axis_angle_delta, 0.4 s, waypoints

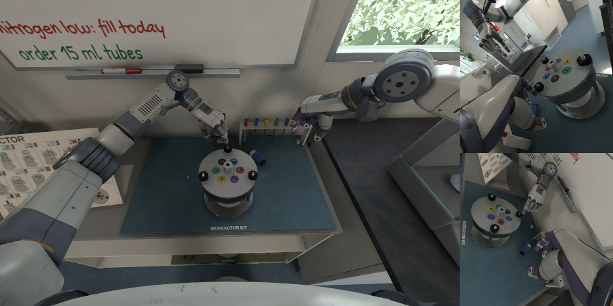R 478 -205 1094, 1 0 -100, 63 78 1, 22, tips 15 21 124, 15 73 126, 6 44 74, -10 40 66, -21 39 60. L 562 44 983, -12 -23 -97, 47 84 -26, 37, tips 15 -10 125, 15 -81 125, 7 -43 74, -10 -40 66, -22 -39 59. Base. Head 0 50. Camera 128 0 1434, 64 0 -77, 0 -100 0

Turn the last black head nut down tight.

right position: -0.1 0.0 0.0; gripper: 2.2; thumb: 0.0 0.0 0.0; index: 0.0 -0.1 0.0; middle: 0.0 0.0 0.0; little: 0.1 0.0 -0.1
left position: -1.9 -1.8 0.0; rotation: -0.17 -0.27 -0.95 0.2; gripper: 3.9; thumb: 0.0 0.0 0.0; index: 0.0 -0.6 0.0; middle: 0.0 0.0 -0.1; ring: 0.0 0.0 0.0; little: 0.1 0.0 -0.1
base: 0.0 0.0 0.0
